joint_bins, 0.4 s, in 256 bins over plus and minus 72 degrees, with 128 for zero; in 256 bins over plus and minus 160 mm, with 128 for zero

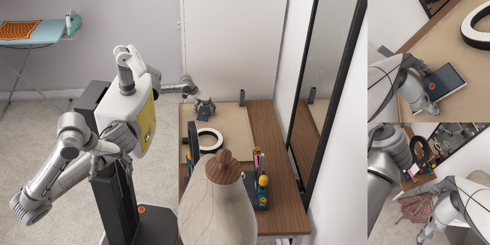R joints 124 146 -66 125 -46 113 158, 128 -426 570, -3 -23 -97, 76 63 -17, 104, tips 9 -10 133, 25 112 135, 7 113 135, -11 113 131. L joints -38 33 27 118 55 -56 -16, 259 600 20, 0 0 -100, -100 -3 0, 86, tips 10 0 134, 26 -102 136, 7 -101 136, -11 -43 71. Torso joints 789. Base. Camera 588 -1190 1515, -19 73 -65, 98 22 -4

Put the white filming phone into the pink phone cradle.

128 128 128 128 128 128 128 255 128 128 128 128 128 128 128 128 128 128 128 128 128 128 128 128 128 128 128 183 128 124 128 128 133 128 128 134 128 128 128 128 128 128 128 128
